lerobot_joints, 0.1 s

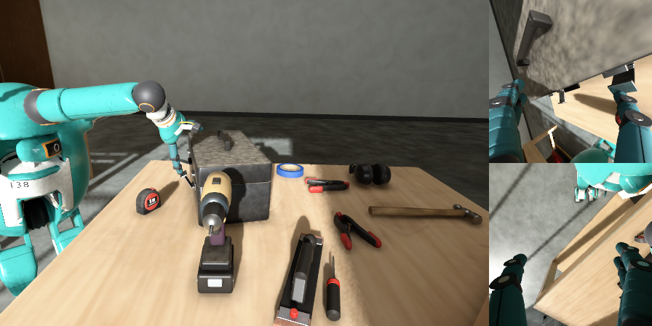R joints 166 78 -97 98 142 -115 -30, 302 -221 1318, 0 0 -100, 0 100 0, 126, tips 0 -75 146, 12 74 147, -12 74 147. L joints 127 -18 109 81 -139 -88 75, 481 333 1084, -32 63 -71, 29 -64 -71, 126, tips 0 74 146, 12 -74 147, -12 -74 147. Torso joints 450. Camera 1199 -139 1332, -67 66 -33, 70 72 2
{"right_j1.pos": 166.4, "right_j2.pos": 78.5, "right_j3.pos": -97.3, "right_j4.pos": 97.7, "right_j5.pos": 141.8, "right_j6.pos": -115.4, "right_j7.pos": -29.6, "right_grip.pos": 100, "right_thumb_x.pos": 0.0, "right_thumb_y.pos": -74.9, "right_thumb_z.pos": 145.6, "right_index_x.pos": 11.5, "right_index_y.pos": 73.7, "right_index_z.pos": 146.7, "right_middle_x.pos": -11.5, "right_middle_y.pos": 73.7, "right_middle_z.pos": 146.7, "left_j1.pos": 127.2, "left_j2.pos": -17.7, "left_j3.pos": 108.7, "left_j4.pos": 81.0, "left_j5.pos": -139.3, "left_j6.pos": -87.9, "left_j7.pos": 75.5, "left_grip.pos": 100, "left_thumb_x.pos": 0.0, "left_thumb_y.pos": 74.1, "left_thumb_z.pos": 145.7, "left_index_x.pos": 11.5, "left_index_y.pos": -74.1, "left_index_z.pos": 146.5, "left_middle_x.pos": -11.5, "left_middle_y.pos": -74.1, "left_middle_z.pos": 146.5, "t1.pos": 449.9}

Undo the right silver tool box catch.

{"right_j1.pos": 166.5, "right_j2.pos": 78.5, "right_j3.pos": -97.2, "right_j4.pos": 97.7, "right_j5.pos": 141.9, "right_j6.pos": -115.5, "right_j7.pos": -29.6, "right_grip.pos": 100, "right_thumb_x.pos": 0.0, "right_thumb_y.pos": -74.9, "right_thumb_z.pos": 145.6, "right_index_x.pos": 11.5, "right_index_y.pos": 73.6, "right_index_z.pos": 146.8, "right_middle_x.pos": -11.5, "right_middle_y.pos": 73.6, "right_middle_z.pos": 146.8, "left_j1.pos": 126.0, "left_j2.pos": -21.1, "left_j3.pos": 108.9, "left_j4.pos": 83.8, "left_j5.pos": -137.9, "left_j6.pos": -87.1, "left_j7.pos": 76.7, "left_grip.pos": 100, "left_thumb_x.pos": 0.0, "left_thumb_y.pos": 75.7, "left_thumb_z.pos": 145.2, "left_index_x.pos": 11.5, "left_index_y.pos": -74.1, "left_index_z.pos": 146.5, "left_middle_x.pos": -11.5, "left_middle_y.pos": -74.1, "left_middle_z.pos": 146.5, "t1.pos": 449.5}
